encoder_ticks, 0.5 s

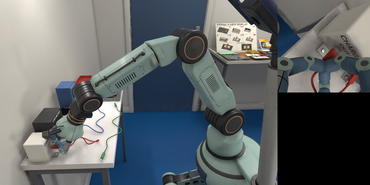R joints -15 15 90 -26 34 100, 624 111 42, 54 -6 -84, 29 -92 25, 0, tips 0 -5 133, 5 4 132, -7 5 133. Torso joints 72. Base. Camera 352 607 516, -3 -88 -47, -100 4 -2
1873,2213,3070,1753,2438,3190,0,0,-5,133,5,4,132,-7,5,133,72,0,0,2048

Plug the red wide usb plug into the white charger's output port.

1880,2241,3030,1769,2447,3169,27,0,18,111,-19,-11,102,22,-13,98,72,0,0,2048
